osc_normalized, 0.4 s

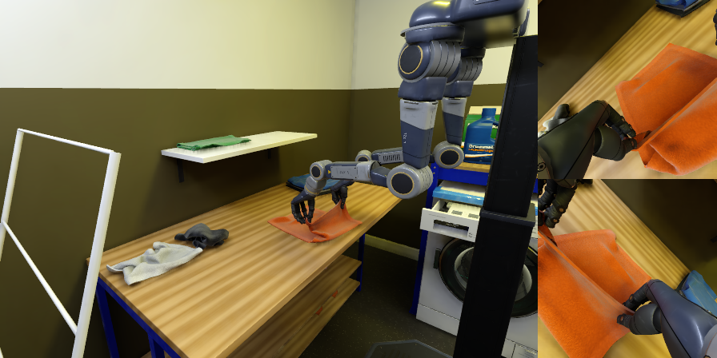R 449 -115 874, -13 -2 -99, 98 16 -13, 0, tips 19 40 126, 23 53 126, 8 50 127, -12 47 122, -28 49 109. L 473 122 883, -14 1 -99, -98 13 14, 0, tips 16 -36 125, 21 -52 126, 4 -49 125, -13 -47 122, -28 -49 109. Base. Camera -107 998 1354, 64 -72 -28, -75 -66 -3

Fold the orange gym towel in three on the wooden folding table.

[0.013, -0.005, -0.021, 0.000, 0.000, 0.000, 1.00, 0.000, 0.000, 0.000, 0.000, 0.000, 0.000, 0.000, 0.000, 0.000, 0.000, 0.000, 0.000, 0.000, 0.000, 0.000, 0.013, 0.000, -0.018, 0.011, 0.004, -0.002, 1.00, 0.000, 0.000, 0.000, 0.000, 0.000, 0.000, 0.000, 0.000, 0.000, 0.000, 0.000, 0.000, 0.000, 0.000, 0.000, 0.000, 0.000, 0.000]
